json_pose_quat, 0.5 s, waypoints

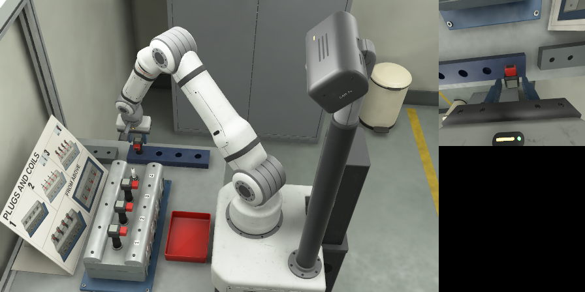R 476 -371 98, 0 -21 -98, 100 -2 1, 44. Base. Camera 131 856 1341, 3 -70 -71, -100 -7 2
{"arm": {"position": [0.476, -0.371, 0.098], "rotation": [0.078, 0.711, 0.695, -0.074], "gripper": 0.044}, "base": [0.000, 0.000, 0.000]}

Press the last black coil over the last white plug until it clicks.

{"arm": {"position": [0.476, -0.375, 0.076], "rotation": [0.077, 0.712, 0.694, -0.074]}}
